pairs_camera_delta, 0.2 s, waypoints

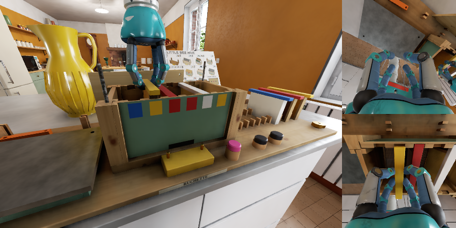R -52 -68 272, 0 91 41, 90 18 -40, 21, tips 0 -17 123, 18 0 123, 0 18 123, -17 0 122. L -258 -118 140, -1 91 41, -7 -41 91, 30, tips 0 22 123, 22 0 123, 0 -22 123, -22 0 123. Base. Head -17 24. Camera 209, 0 -91 -41

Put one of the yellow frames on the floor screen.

R: position x=+0 y=+0 z=+1 grip=-14 thumb thumb_x=+0 thumb_y=+24 thumb_z=-15 index index_x=-33 index_y=+0 index_z=-23 middle middle_x=+0 middle_y=-33 middle_z=-23 ring ring_x=+30 ring_y=+0 ring_z=-21 | L: position x=+0 y=+0 z=+0 grip=+1 thumb thumb_x=+0 thumb_y=+1 thumb_z=+0 index index_x=+0 index_y=+0 index_z=+0 middle middle_x=+0 middle_y=+0 middle_z=+0 ring ring_x=+0 ring_y=+0 ring_z=+0 | base forward=+0 left=+0 turn_left=+0.0 | head pan=+0.1 tilt=+0.0
